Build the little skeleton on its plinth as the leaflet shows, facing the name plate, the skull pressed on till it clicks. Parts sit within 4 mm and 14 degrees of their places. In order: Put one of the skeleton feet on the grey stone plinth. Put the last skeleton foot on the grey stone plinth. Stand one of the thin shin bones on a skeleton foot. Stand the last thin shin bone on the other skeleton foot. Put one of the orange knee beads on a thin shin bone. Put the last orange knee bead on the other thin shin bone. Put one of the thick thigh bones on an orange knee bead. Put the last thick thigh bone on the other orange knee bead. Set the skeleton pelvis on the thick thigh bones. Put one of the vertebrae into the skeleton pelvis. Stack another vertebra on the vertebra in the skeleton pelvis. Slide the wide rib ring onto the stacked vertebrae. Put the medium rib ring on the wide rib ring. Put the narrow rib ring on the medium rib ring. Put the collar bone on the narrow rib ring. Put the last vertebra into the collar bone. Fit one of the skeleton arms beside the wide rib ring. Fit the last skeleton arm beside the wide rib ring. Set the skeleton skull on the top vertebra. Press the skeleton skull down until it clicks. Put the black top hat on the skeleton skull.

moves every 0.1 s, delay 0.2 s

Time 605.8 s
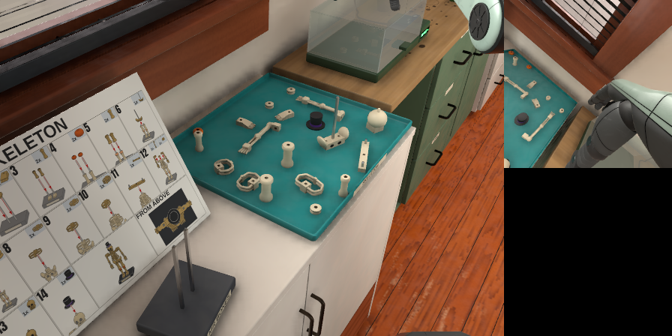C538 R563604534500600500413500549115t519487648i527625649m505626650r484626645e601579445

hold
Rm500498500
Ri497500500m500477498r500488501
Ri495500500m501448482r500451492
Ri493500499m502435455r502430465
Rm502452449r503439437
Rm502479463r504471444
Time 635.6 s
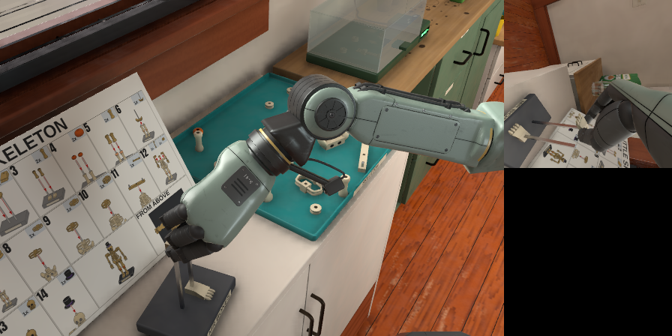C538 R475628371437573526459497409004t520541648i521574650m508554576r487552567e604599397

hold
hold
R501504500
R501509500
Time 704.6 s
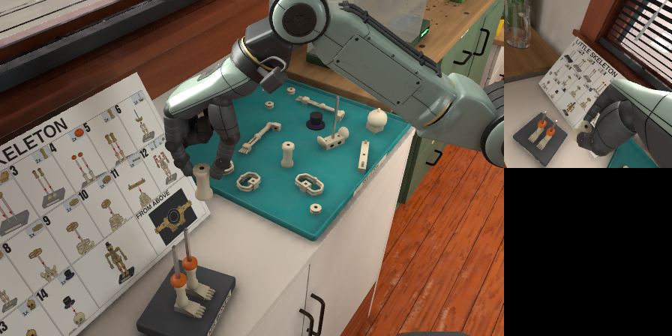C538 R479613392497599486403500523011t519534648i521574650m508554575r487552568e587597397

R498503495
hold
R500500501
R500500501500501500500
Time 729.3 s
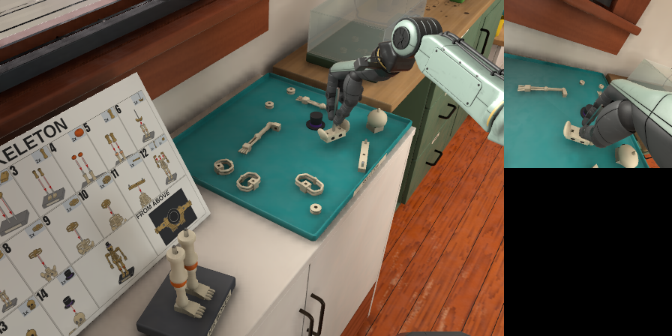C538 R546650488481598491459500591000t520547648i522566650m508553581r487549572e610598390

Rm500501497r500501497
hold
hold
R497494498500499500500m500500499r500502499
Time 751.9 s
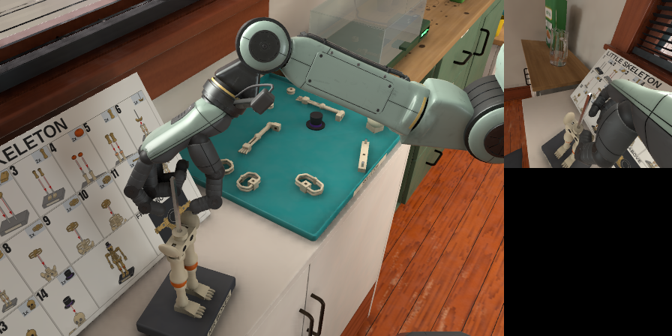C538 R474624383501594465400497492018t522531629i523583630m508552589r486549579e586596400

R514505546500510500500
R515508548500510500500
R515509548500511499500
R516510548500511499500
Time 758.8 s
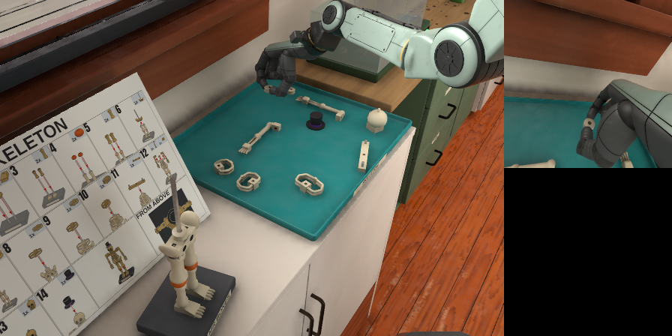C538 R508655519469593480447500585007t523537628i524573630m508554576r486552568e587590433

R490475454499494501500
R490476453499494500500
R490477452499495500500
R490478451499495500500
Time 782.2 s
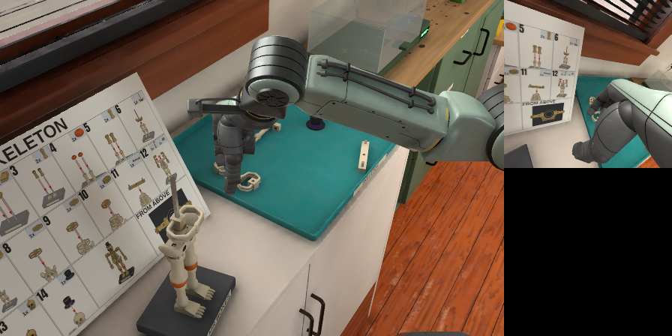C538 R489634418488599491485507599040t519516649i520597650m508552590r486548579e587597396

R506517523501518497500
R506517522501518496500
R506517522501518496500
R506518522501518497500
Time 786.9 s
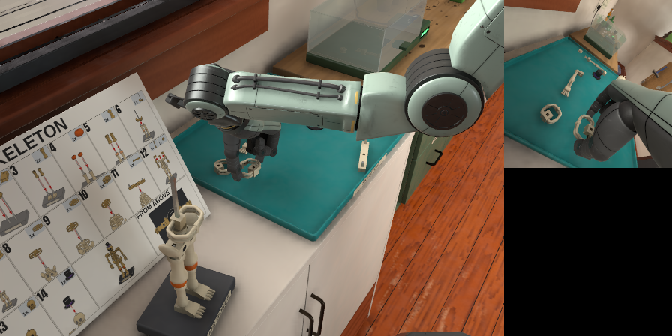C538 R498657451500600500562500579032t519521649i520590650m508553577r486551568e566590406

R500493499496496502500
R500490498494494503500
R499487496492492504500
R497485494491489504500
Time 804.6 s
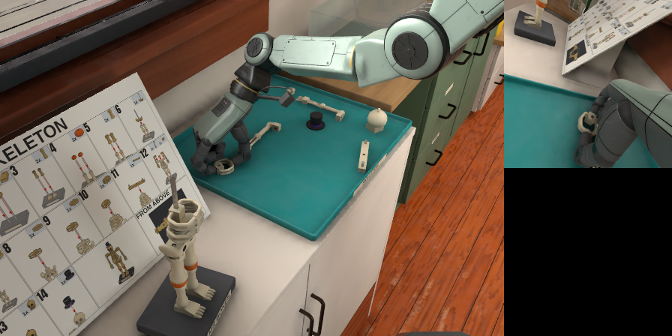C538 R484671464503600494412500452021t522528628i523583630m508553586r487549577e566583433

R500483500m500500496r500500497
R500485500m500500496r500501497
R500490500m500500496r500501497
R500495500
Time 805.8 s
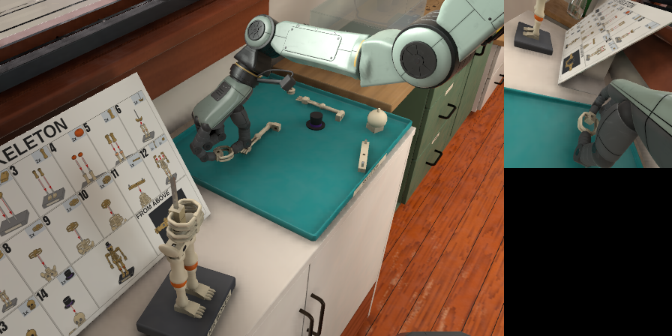C538 R484660463503600494412500453021t523528629i523583631m508554576r486551568e570586429

R499464478500510500500
R499462475500511500500
R499461472499512500500
R499459469499512500500
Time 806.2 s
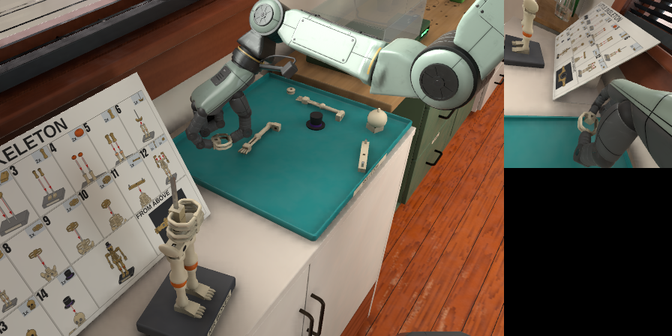C538 R483646455502600494406500465021t523528629i523583631m508554576r486551568e577592420

R498459466500513500500
R498460464500513500500
R498461462499512500500
R498463461499513500500
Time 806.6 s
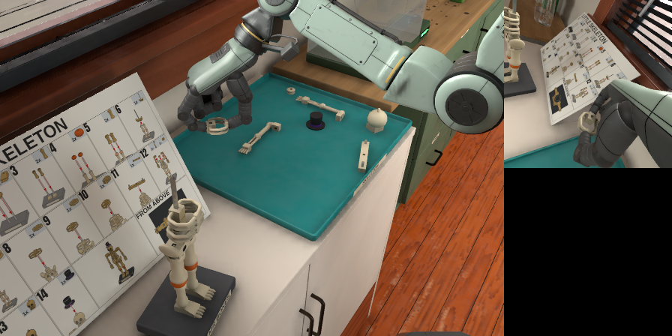C538 R483628441500600494401499485021t523528629i523583631m508554576r486551568e583595411

R498465459499513500500
R498467457499512500500
R497470455500512500500
R497474453500513500500
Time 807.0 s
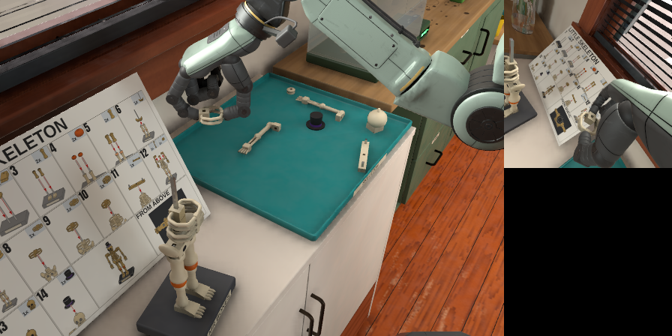C538 R482612424498600494400498504021t523528629i523583631m508554576r486551568e585596404

R498478452499513500500
R498482451499512500500
R498489455500511500500
R498496461500509500500
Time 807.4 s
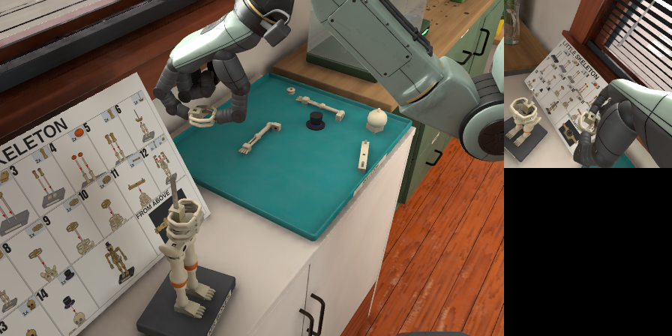C538 R482601403497600494403498524021t523528629i523583631m508554576r486551568e582596398

R498502472499506500500
R499506483499504499500
R500506492
hold
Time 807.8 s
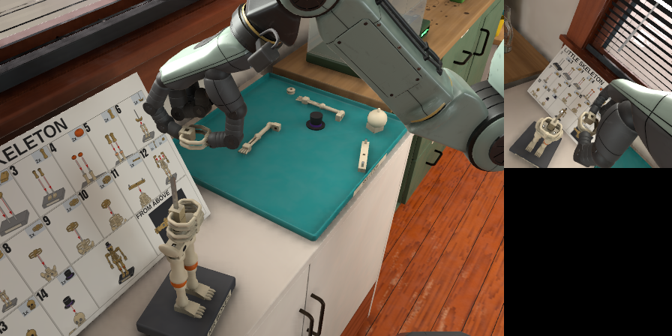C538 R481599387496600495407498536021t523528629i523583631m508554576r486551568e581595393

hold
R497500494
R494501486
R492502482
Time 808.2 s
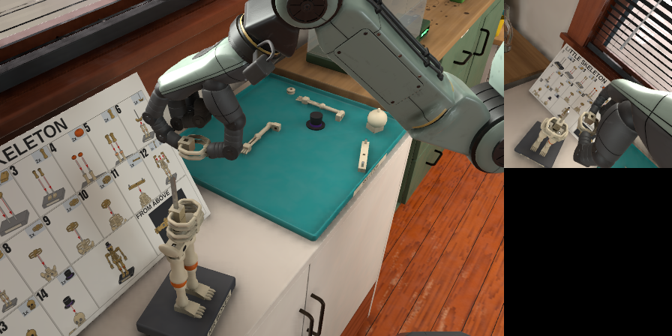C538 R481601386496600494407499537021t523528629i523583631m508554576r486551568e580595393

R492503481
R495503486
R497503492499500501500
R498503496
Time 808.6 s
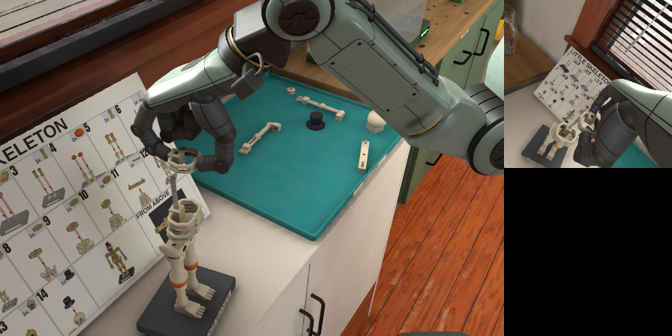C538 R478602378497600495407499537021t523528629i523583631m508554576r486551568e578594390

R500504498
R500505499
R500505500
R500505500
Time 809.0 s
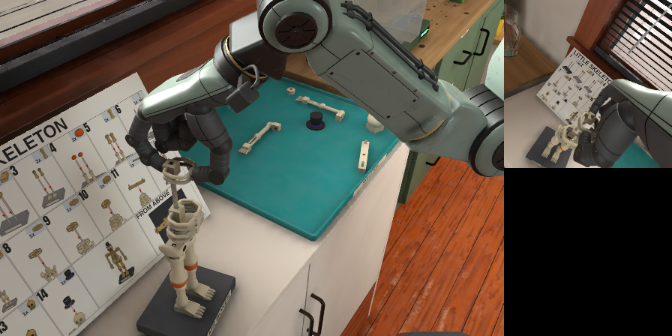C538 R477603376496600494407499537021t523528629i523583631m508554576r486551568e579595390

R500504500
R500502500
hold
hold
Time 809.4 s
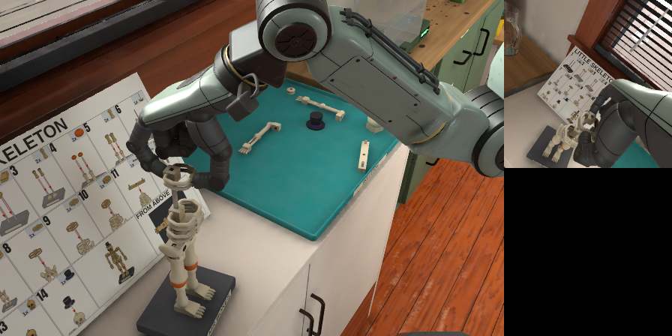C538 R477605376496600494407498537021t523528629i523583631m508554576r486551568e580595390

R500504500
R500509500
R500514500
R500517500
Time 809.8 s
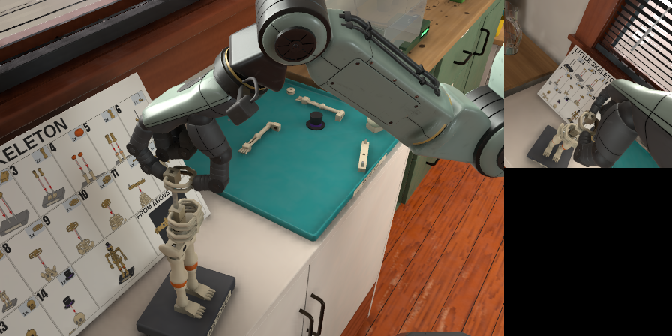C538 R477607376496600494407499537021t523528629i523583631m508554576r486551568e581595391

R500518500
R501517501
R500512501
R500507500
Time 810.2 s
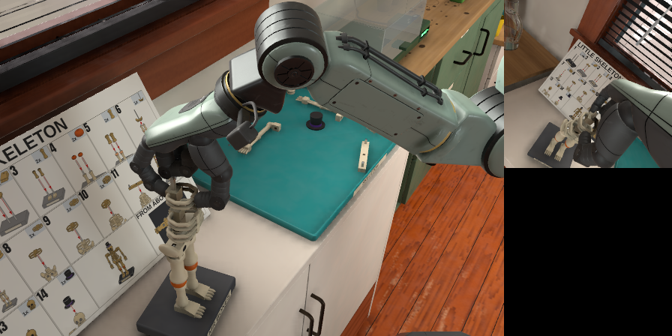C538 R477615376496600494407499537021t523528629i523583631m508554576r486551568e584596391

R500504500
hold
hold
hold
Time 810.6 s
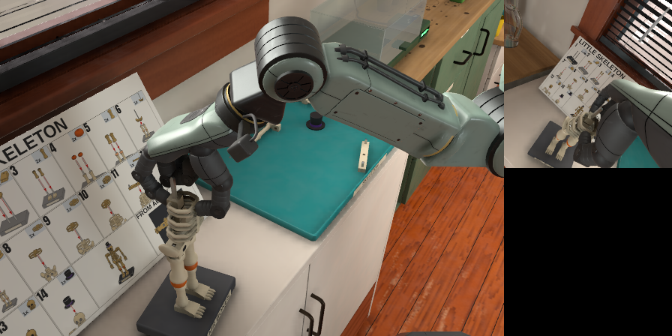C538 R477617376496600494407499537021t523528629i523583631m508554576r486551568e585596392

R501499500t500502500i500497499
R500498500t499500500i500499500
Rt500499500i500501500
R500498500
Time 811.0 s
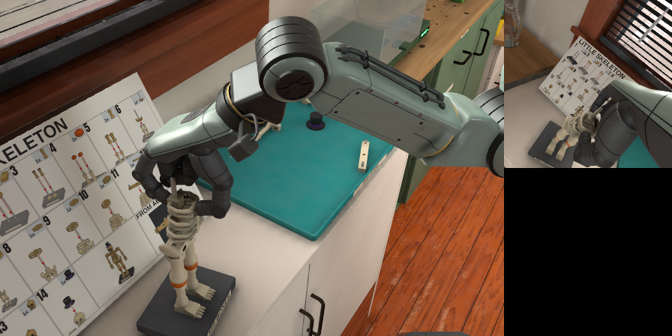C538 R477617376496600494407498537021t523528629i523583631m508554576r486551568e585596392

R501496500t500499500i500501500
R501492500t500498500i500501500
R501487501t500494500i500505499m500500501r500500501
R500484501t499493502i499507501m500499506r500498506
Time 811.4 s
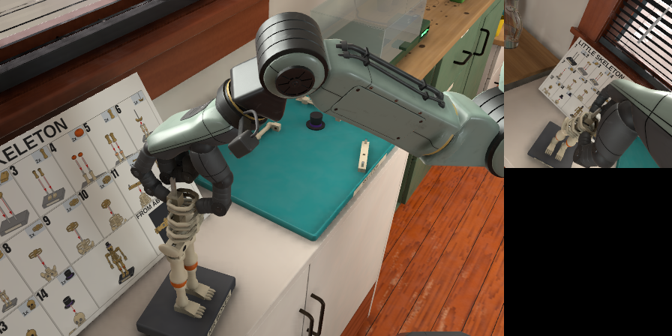C538 R477615376496600494407498537024t523527629i523585631m508554576r486551568e584596392

R500485501t499496501i499505501m500500507r500499506
R500489501m500500507r500499507
R500494501m500500507r500499507
R500498500t500501500m500499506
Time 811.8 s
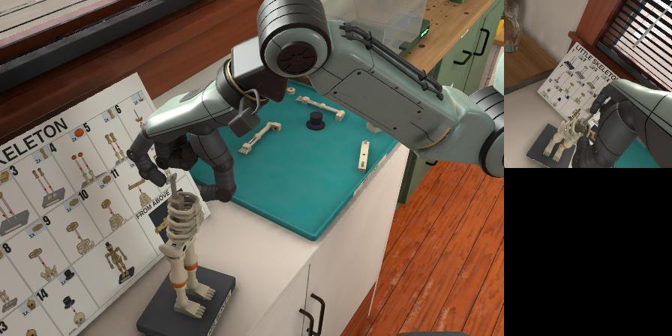C538 R477609377496600494407498537032t522521630i522591632m508553583r486549574e582595391

hold
Rm500500502
Ri500500501m500500501r500500501
Rt500498504i499504506
Rt500489514i497514515
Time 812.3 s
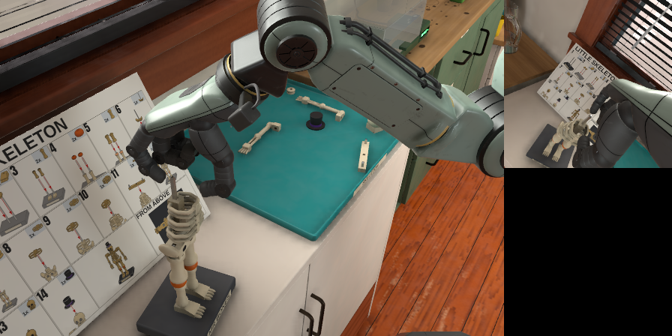C538 R477608377496600494407498537031t522522630i522591632m508553589r487548579e581595391

Rt502476517i498526516
Rt501470512i499525510
Rt499478505i501518502
Rt497489500i501508499
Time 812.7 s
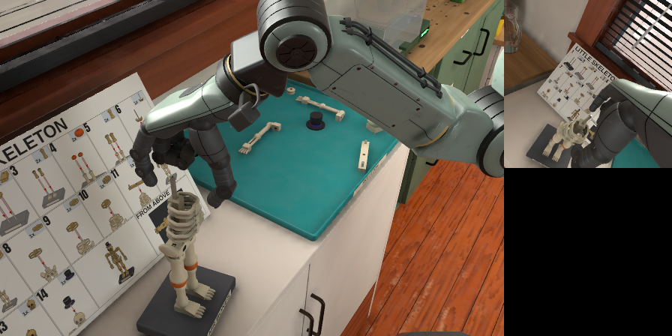C538 R477608377496600494407498537066t523499648i519617649m508552589r487548580e581595391

Rt497496499
hold
R501499501t499501500i500498500
R504496504501502499500i500497501
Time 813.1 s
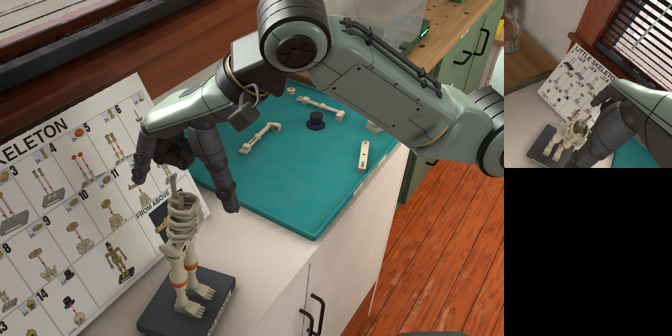C538 R477608377496600494407498537082t520488648i520625648m508552589r487548580e581595391

R508494508502504497500t500502501
R514497515502507496500
R521502523503510495500
R528507530503512493500
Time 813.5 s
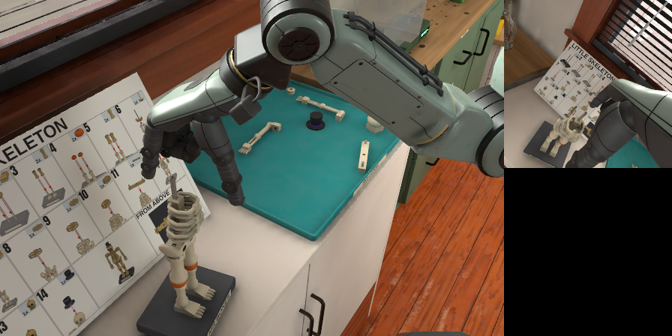C538 R481607381499600496410501543078t520489648i520621650m508552589r487548580e581595391

R531510534504514492500
R532513536504515491500
R533516536504515491500
R533517536505515491500
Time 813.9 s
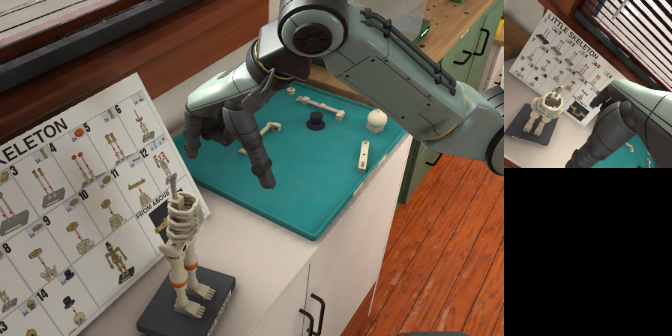C538 R494611395509600500421508561078t520490648i520622650m508552589r487548580e587597394

R533518536505515491500
R532518536505515491500
R532519536505515491500
R532520536504515491500
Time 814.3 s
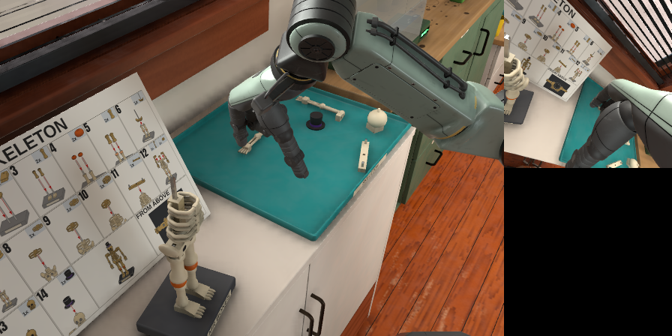C538 R509618411522597502438512578078t520490648i520622650m508552589r487548580e594598396

R531520536504515491500
R532521536505515491500
R532521536505515491500
R532521536505515491500
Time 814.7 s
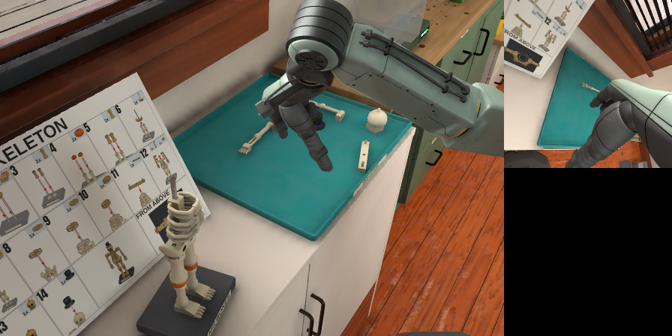C538 R524627427535594501459514590078t520490648i520622650m508552589r487548580e600598397

R531522536505515491500
R531523536505515491500
R531523536505515491500
R531524535505514491500
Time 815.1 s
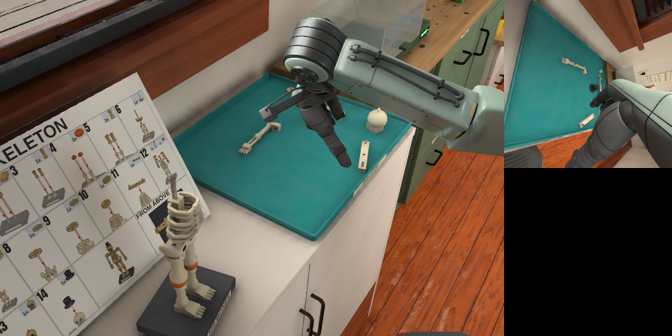C538 R538636443547588497483512598078t520490648i520622650m508552589r487548580e602599398

R530524535505514491500
R529525535505514492500
R527525534505514492500
R523523529504512493500
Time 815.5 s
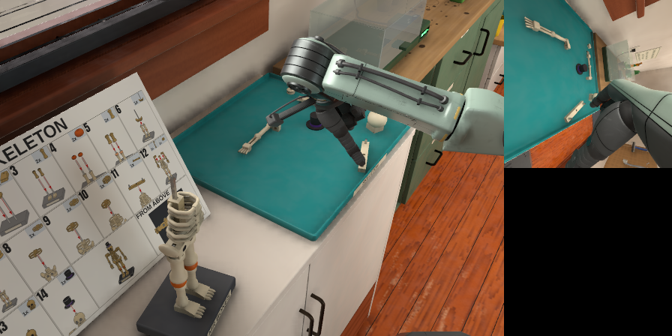C538 R552647458557582490507507599078t520490648i520622650m508552589r487548580e600598400

R518521523504509495500
R512516515503507496500
R506511509502504497500
R502506504
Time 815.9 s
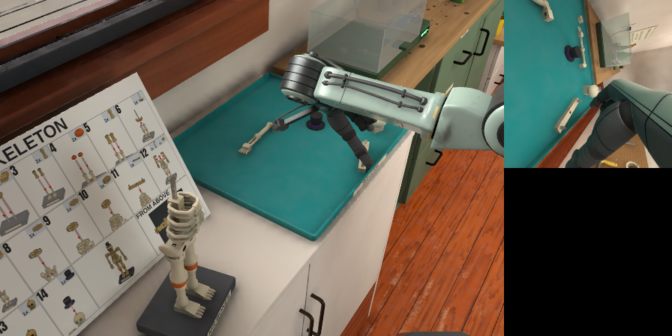C538 R561656468562577484524501597078t520490648i520622650m508552589r487548580e595598404

R500502501501500500500
hold
R500500500
R500501501
R499502505
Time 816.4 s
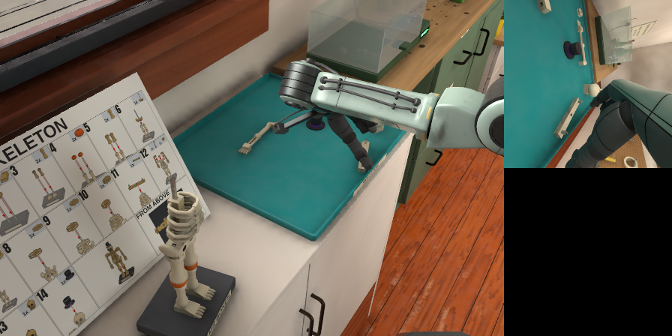C538 R561657469562576484525500597078t520490648i520622650m508552589r487548580e594598404

R498503510
R497508513
R497513513
R498515508
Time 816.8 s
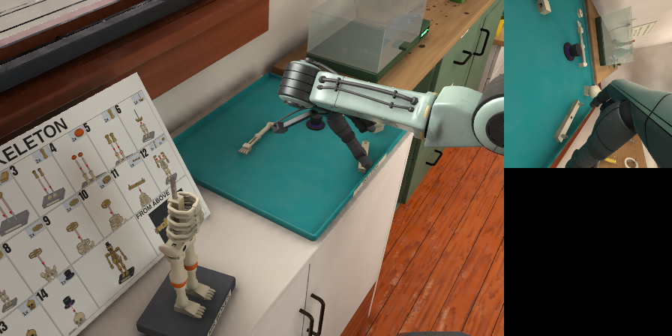C538 R561658472563576484525500597078t520490648i520622650m508552589r487548580e592597406

R500515502
R501512499
R500508499
R499504500
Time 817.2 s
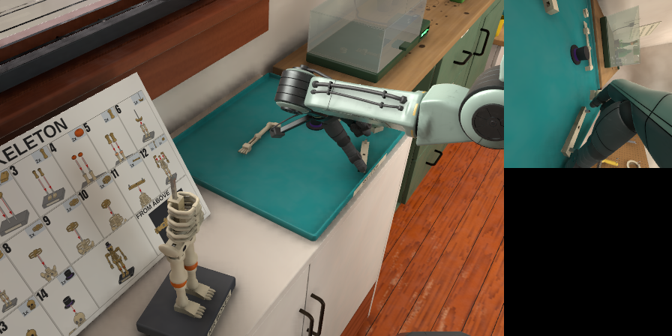C538 R560665475563576484525500597078t520490648i520622650m508552589r487548580e589597408

hold
hold
hold
Rt502503501i500498501
